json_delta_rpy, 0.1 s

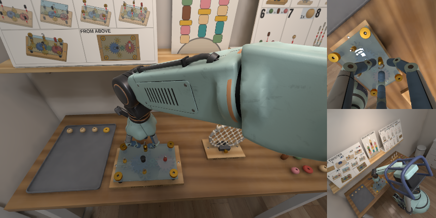R 402 259 96, 11 1 -99, 43 -90 4, 29, tips 0 -22 146, 20 11 147, -19 11 147. Base. Head -3 42. Camera 105 206 518, 74 -4 -67, -5 -100 0

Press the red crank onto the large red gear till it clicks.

{"arm": {"position": {"x": -2.5, "y": -6.9, "z": 9.7}, "rotation": {"roll": 0.0, "pitch": 0.0, "yaw": 1.5}}}
